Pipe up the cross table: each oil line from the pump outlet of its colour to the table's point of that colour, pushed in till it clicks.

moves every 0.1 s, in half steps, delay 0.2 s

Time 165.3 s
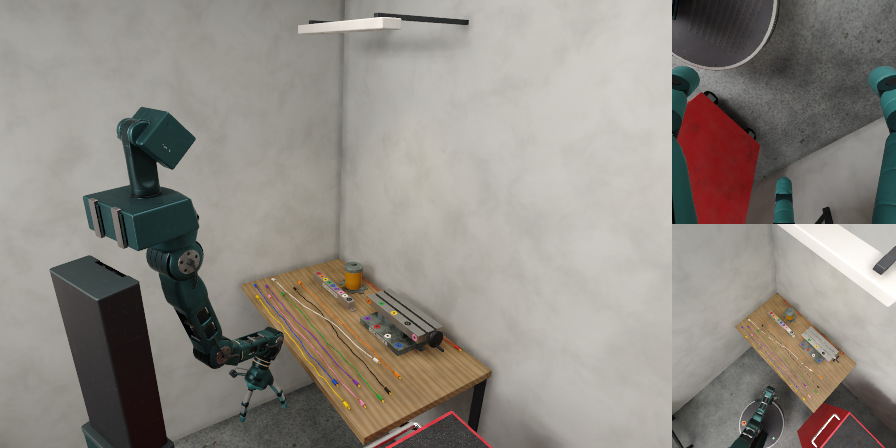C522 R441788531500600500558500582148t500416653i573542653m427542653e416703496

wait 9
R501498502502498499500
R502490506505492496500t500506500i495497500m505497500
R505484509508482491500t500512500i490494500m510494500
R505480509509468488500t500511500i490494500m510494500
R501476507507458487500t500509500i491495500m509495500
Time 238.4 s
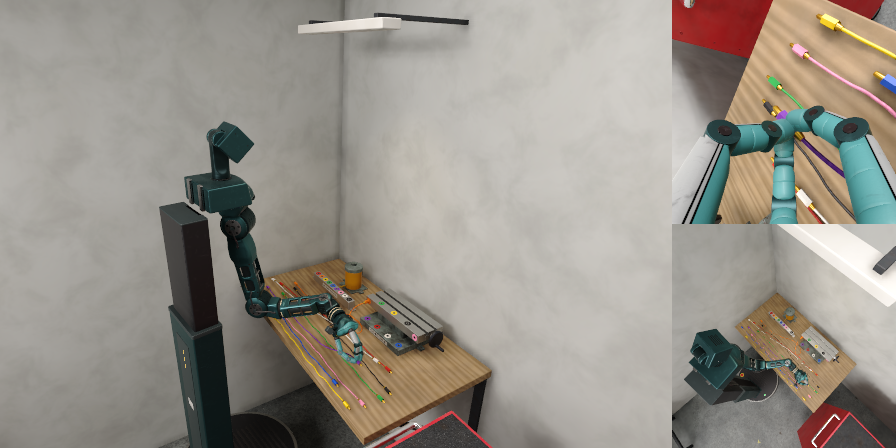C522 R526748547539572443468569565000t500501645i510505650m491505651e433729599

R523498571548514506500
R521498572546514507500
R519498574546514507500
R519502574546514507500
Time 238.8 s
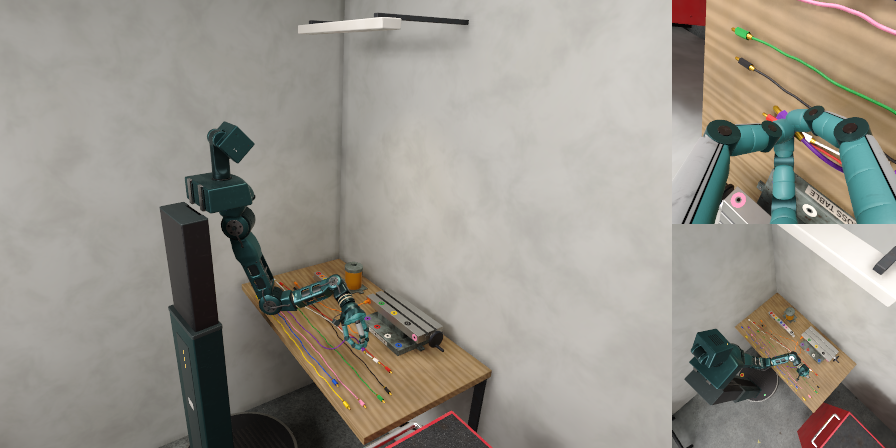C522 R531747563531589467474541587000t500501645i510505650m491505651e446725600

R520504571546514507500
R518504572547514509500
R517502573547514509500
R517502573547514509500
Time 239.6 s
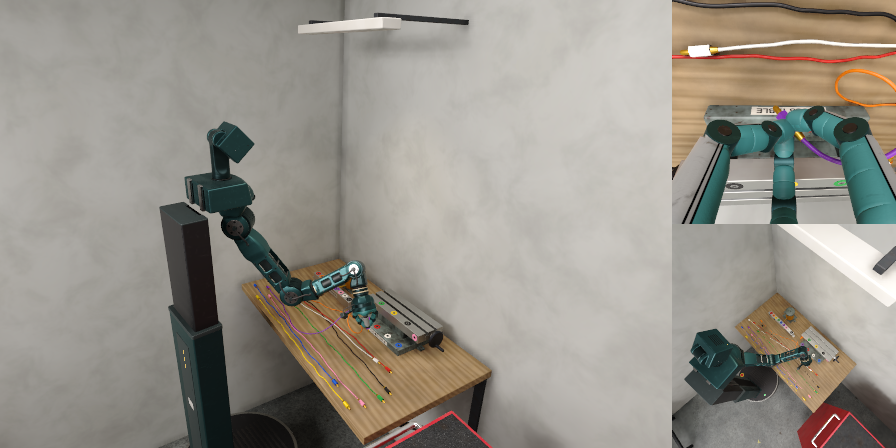C522 R538748597520594527493474596000t500501645i510505650m491505651e465715600

R509502577547514511500
R505504578545516513500
R502516580543516512500
R499532580538514513500
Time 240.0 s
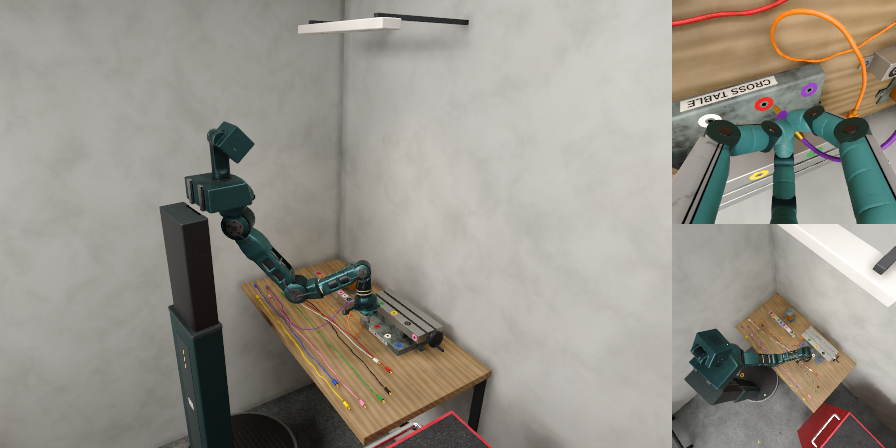C522 R540749614516582555507444582000t500501645i510505650m491505651e469712599

R500540558523508510500
R503540530
R501526512502500499500
R500510503
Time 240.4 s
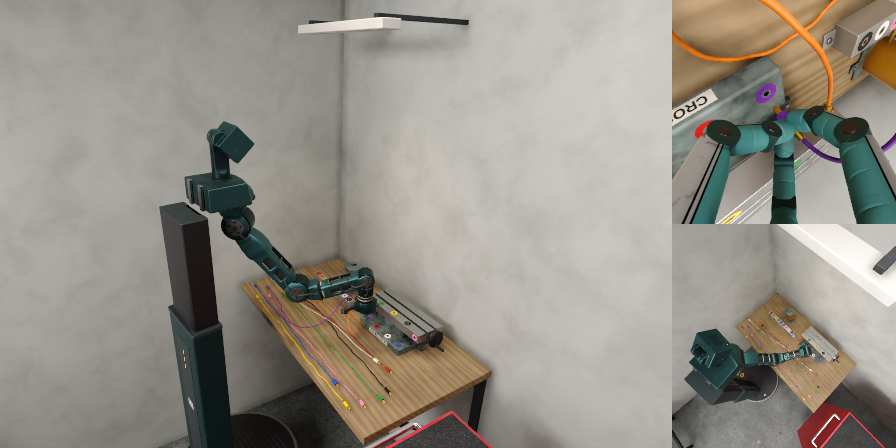C522 R540756627515572568517431570000t500501645i510505650m491505651e469712601

hold
R499500498500500500500
hold
R502502499498500501500
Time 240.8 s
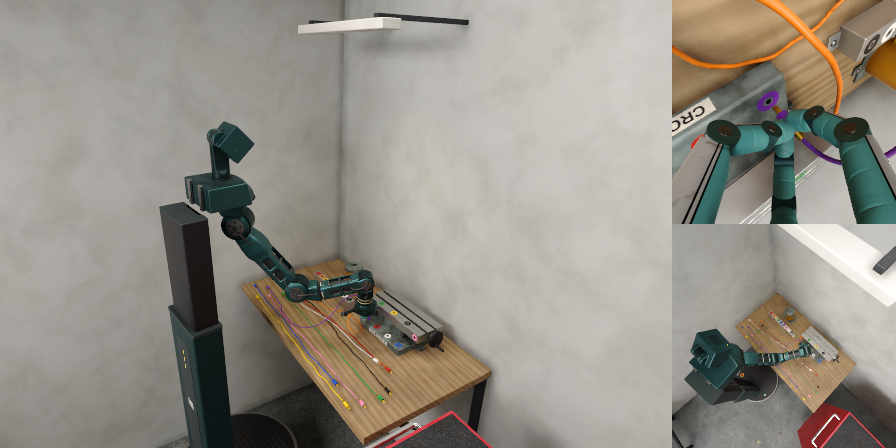C522 R540757628516572568516430570000t500501645i510505650m491505651e468713601

R503506500
R501508502497500500500
R500510500
R500508500
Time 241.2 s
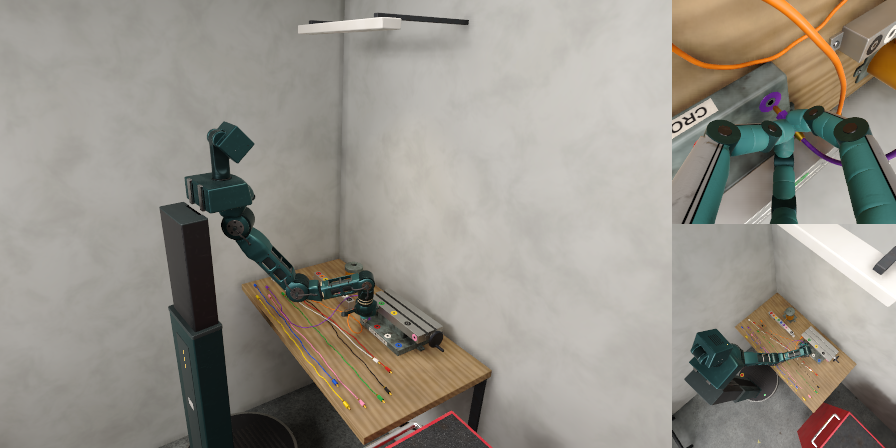C522 R540758628515573567516431571000t500501645i510505650m491505651e469712601

R500508500
R500508500
R499510498
R499512498
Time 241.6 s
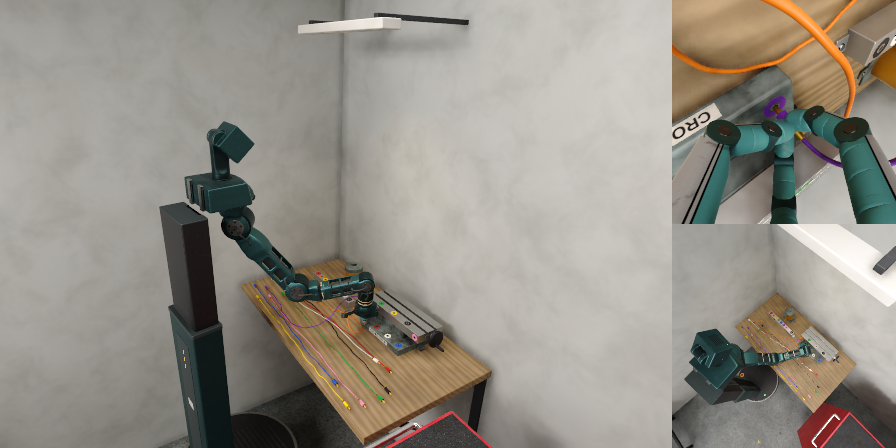C522 R540760628515573567516431571000t500501645i510506650m491505651e469712601

R499516498
R500516500
R500512500
hold
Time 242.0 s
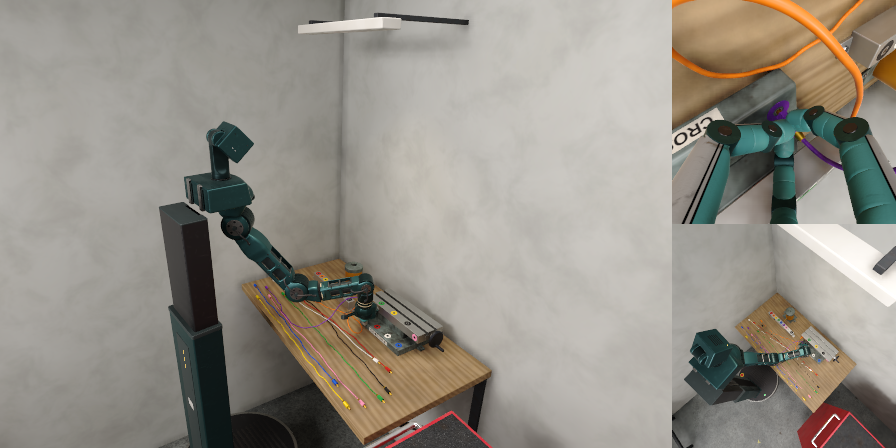C522 R540761628516572567516431571000t500501645i510506650m491505651e468713601

hold
R500506500t500519484i462478462m539478461
R500502500t500509493i480488486m520488486
R500502500t500499500i500500501m501500500
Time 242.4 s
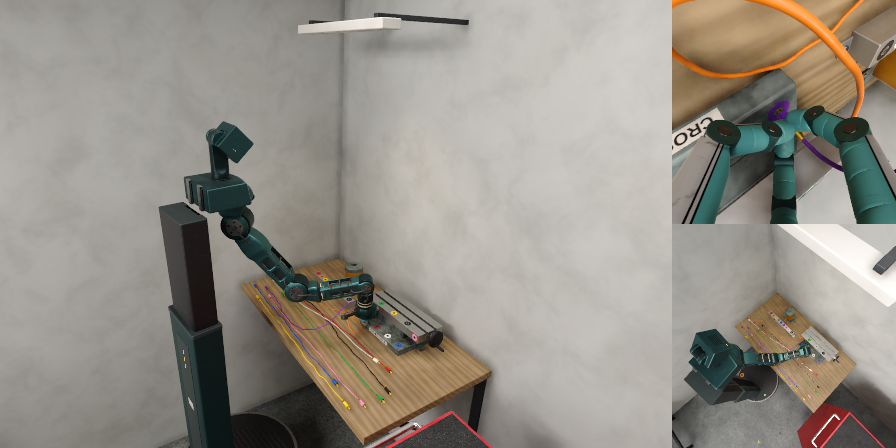C522 R540761628516572567516431571000t500501645i510506650m491505651e468713601

Ri501500500m499500500
Rt500499500i501501500m499501500
R498498501t500490503i506503500m495503500
R500490503t500484505i506504501m494504501
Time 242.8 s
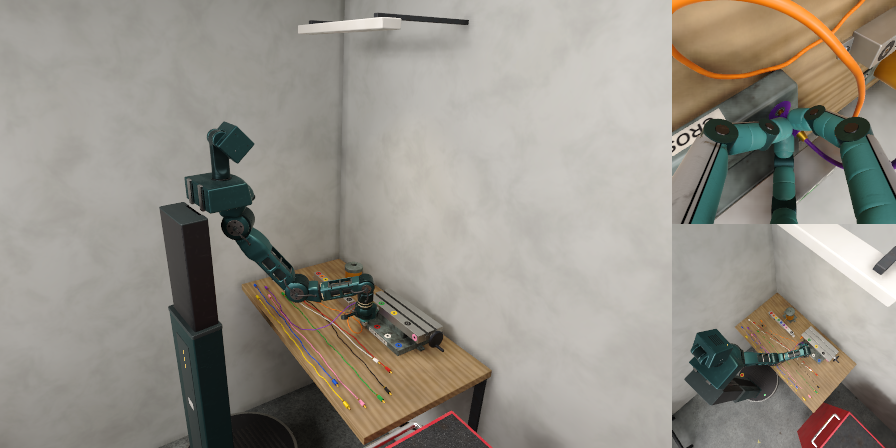C522 R540762627515573567516431571001t500499646i511507651m489506651e468713601

R500484503t500484505i506503501m494504501
R501482502t500490504
R500484503t500494502
R500490503
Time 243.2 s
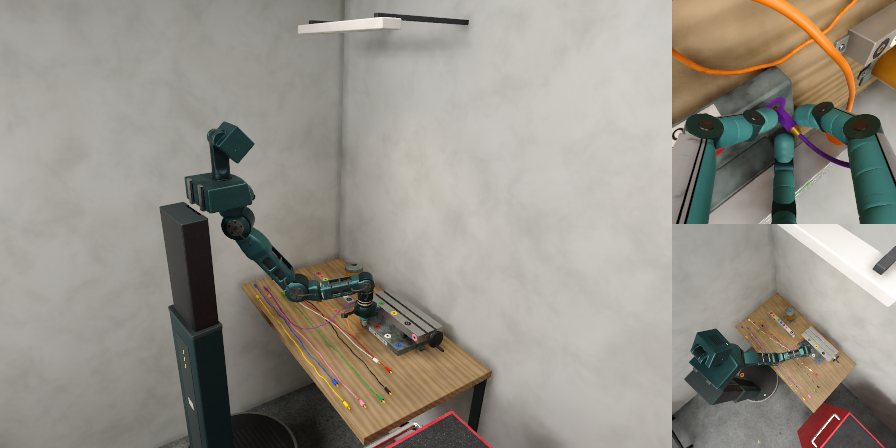C522 R540759628515573567516432571022t500482651i517510652m483510652e468713601

hold
hold
hold
Ri484491495m516491495
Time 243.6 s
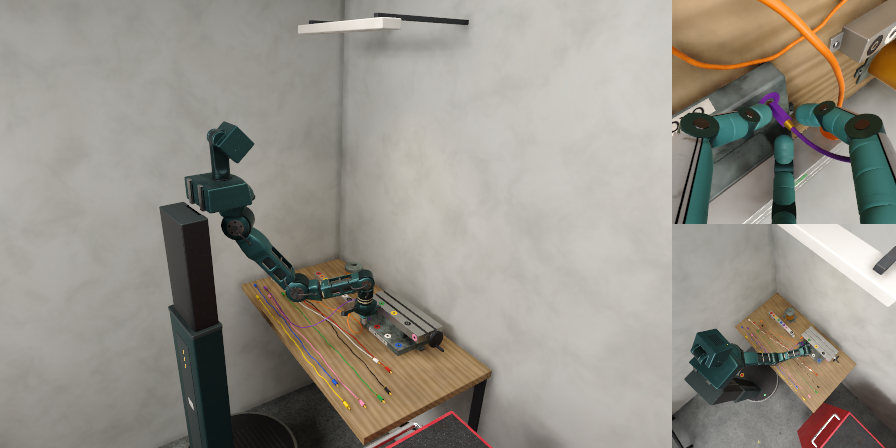C522 R540758628515573567516432571025t500479652i518510652m482510652e469712601

Ri478487486m522487486
Ri478488485m522487485
Ri480488483m520488483
hold
